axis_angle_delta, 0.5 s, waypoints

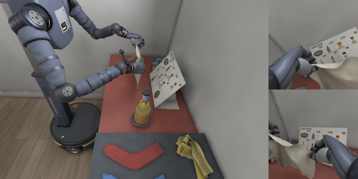R 589 -30 1018, 14 74 -66, 96 5 26, 0, tips 14 39 125, 21 51 126, 4 50 126, -12 47 122, -28 49 109. L 585 142 1075, 46 -13 -88, -88 -18 -43, 0, tips 18 -34 126, 20 -47 120, 5 -35 92, -12 -81 122, -27 -83 109. Base. Camera 508 -848 1572, 5 72 -69, 100 0 8

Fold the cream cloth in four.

right position: 0.1 -1.1 1.3; rotation: -0.91 -0.39 -0.11 14.1; thumb: 0.3 1.9 -0.7; index: -0.1 -1.1 -0.4; middle: 0.0 -0.5 -0.3; ring: 0.0 0.0 0.0; little: 0.0 0.0 0.0
left position: -0.2 -0.4 -0.9; rotation: 0.07 0.02 -1.00 7.1; thumb: -0.1 -0.5 -0.1; index: 0.0 0.3 -0.2; middle: 0.1 0.1 -0.1; ring: 0.0 0.0 0.0; little: 0.0 0.0 0.0
base: 0.0 0.0 0.0
